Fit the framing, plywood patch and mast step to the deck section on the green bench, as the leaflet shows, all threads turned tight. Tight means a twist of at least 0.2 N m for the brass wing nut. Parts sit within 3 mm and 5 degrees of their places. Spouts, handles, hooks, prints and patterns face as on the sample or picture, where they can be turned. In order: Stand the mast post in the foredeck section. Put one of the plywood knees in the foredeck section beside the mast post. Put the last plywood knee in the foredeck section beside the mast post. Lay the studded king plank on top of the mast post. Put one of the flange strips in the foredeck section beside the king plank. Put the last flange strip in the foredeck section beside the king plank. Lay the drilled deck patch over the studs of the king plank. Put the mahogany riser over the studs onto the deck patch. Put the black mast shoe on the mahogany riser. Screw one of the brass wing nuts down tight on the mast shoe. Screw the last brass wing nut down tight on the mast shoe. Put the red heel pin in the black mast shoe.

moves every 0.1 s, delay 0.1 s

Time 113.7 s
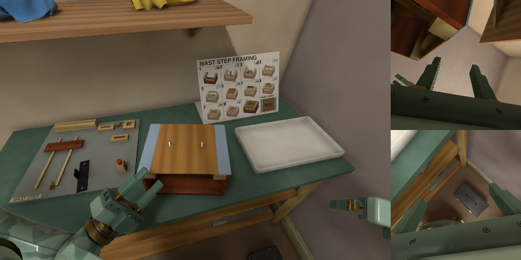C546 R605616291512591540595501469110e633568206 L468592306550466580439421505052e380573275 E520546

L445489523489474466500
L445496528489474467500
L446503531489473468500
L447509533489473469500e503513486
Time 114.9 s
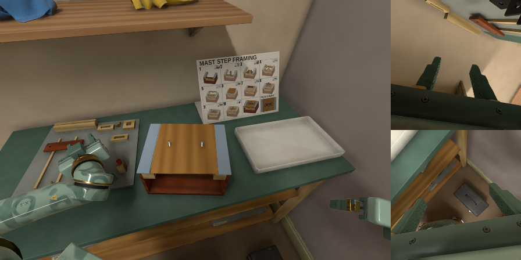C546 R605616291512591540595501469110e633568206 L403609341437541566436520426052e382584259 E520546

L454519521483477462500e508509504
L456518520483477462500e509508513
L458519518483477462500e508504523
L462520517483477463500
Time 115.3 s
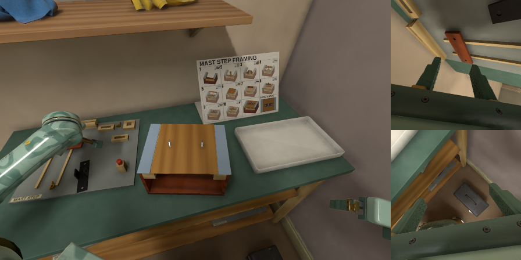C546 R605616291512591540595501469110e633568206 L386617348451580534473524407052e385587264 E520546

L467521515484478464500
L475519512486480468500
L482516508488483474500
L488512505491487482500
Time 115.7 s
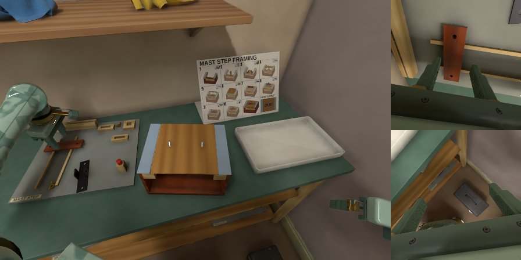C546 R605616291512591540595501469110e633568206 L374626354493600503513504401052e387583279 E520546

L494508503494492488500
L498503501497496494500
L499500500
hold
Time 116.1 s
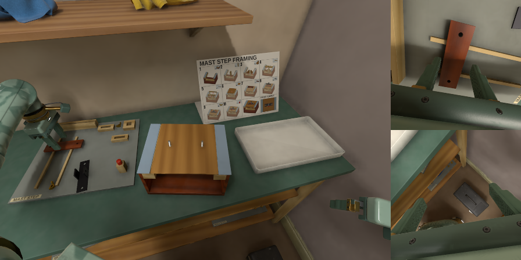C546 R605616291512591540595501469110e633568206 L373627354501600499518499402052e389581285 E520546

hold
L500502501
L499506502
L499510502501501501500
L499512501
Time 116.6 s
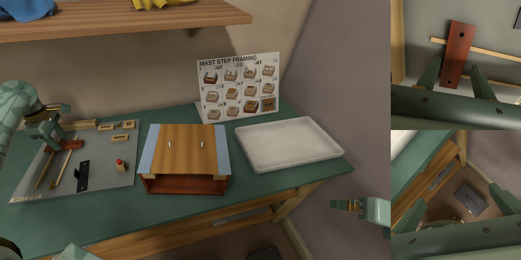C546 R605616291512591540595501469110e633568206 L373629355501600499518499402052e389581285 E520546

L500511500
L500507500
L500503500
hold
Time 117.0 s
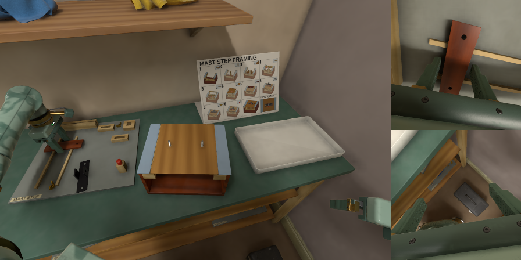C546 R605616291512591540595501469110e633568206 L373633355500600500517500402052e390583285 E520546

hold
L500499500500500500460
L500500500500500500460
L500500500500500500460
hold
L500499499
